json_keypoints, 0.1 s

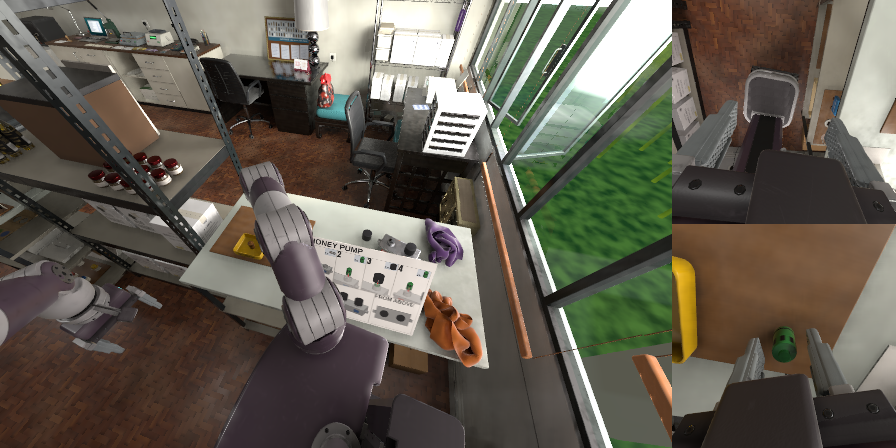R 355 -457 42, -1 0 -100, -85 -52 0, 46. L 460 -34 313, 0 0 -100, 0 -100 0, 94. Base. Head -69 52. Camera -30 -73 874, 22 -58 -79, -93 -36 0
{"right": {"points": [355.8, -457.6, 162.3, 383.3, -439.9, 42.2, 326.6, -474.4, 42.5]}, "left": {"points": [460.2, -34.6, 432.6, 460.0, -91.4, 312.5, 460.0, 22.6, 312.7]}, "base": [0.0, 0.0, 0.000], "head": [-1.202, 0.901]}

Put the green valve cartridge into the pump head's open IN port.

{"right": {"points": [356.1, -457.9, 162.1, 366.4, -450.5, 42.0, 343.9, -464.2, 42.1]}, "left": {"points": [460.2, -34.5, 432.5, 460.1, -91.4, 312.5, 460.1, 22.6, 312.6]}, "base": [0.0, -0.1, 0.000], "head": [-1.199, 0.900]}
